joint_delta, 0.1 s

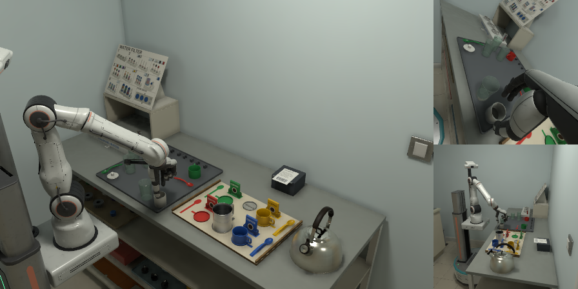R joints 35 -10 134 28 65 -120, 426 -90 94, 0 1 -100, 76 65 1, 67, tips 21 22 177, 33 110 178, 9 110 178, -14 57 93, -30 56 84. Torso joints 459. Base. Camera -514 -1250 1113, 66 58 -48, 66 -75 -1

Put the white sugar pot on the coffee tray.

R500503502505495497501t500500500i500500500m500500500r500500500l500500499 B500500500
